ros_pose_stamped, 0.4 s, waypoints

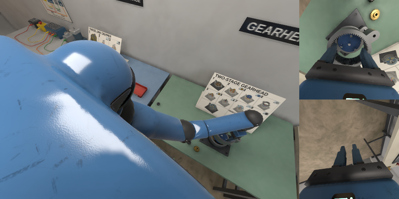R 334 -655 91, 18 -31 -93, 98 16 14, 22. L 579 -55 131, 0 -1 -100, 47 88 -1, 73. Base. Head 52 57. Camera 76 54 852, 33 43 -84, 79 -61 0
right_pose: {position: {x: 0.3337, y: -0.6550, z: 0.0912}, orientation: {x: 0.647, y: 0.741, z: -0.058, w: 0.172}}
right_gripper: {position: 0.0221}
left_pose: {position: {x: 0.5786, y: -0.0552, z: 0.1315}, orientation: {x: 0.244, y: 0.970, z: -0.003, w: 0.000}}
left_gripper: {position: 0.0727}
base: {forward: 0.0000, left: 0.0000, turn_left: 0.000}
head: {pan: 0.910, tilt: 0.991}

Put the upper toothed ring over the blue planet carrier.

right_pose: {position: {x: 0.3323, y: -0.6547, z: 0.0920}, orientation: {x: 0.647, y: 0.740, z: -0.058, w: 0.173}}
left_pose: {position: {x: 0.5769, y: -0.0547, z: 0.1246}, orientation: {x: 0.244, y: 0.970, z: -0.003, w: 0.000}}
left_gripper: {position: 0.0940}
base: {forward: 0.0001, left: 0.0000, turn_left: 0.000}
